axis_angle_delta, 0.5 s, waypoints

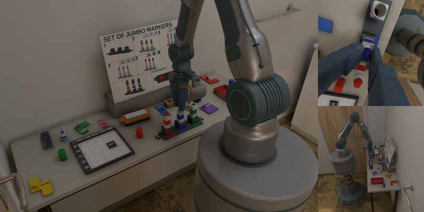R 394 -111 117, -4 0 -100, -98 21 4, 14. Base. Camera -233 610 784, 60 -56 -57, -70 -72 -2

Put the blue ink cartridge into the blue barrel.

position: 0.0 0.0 0.0; gripper: 2.7
base: 0.0 0.0 0.0
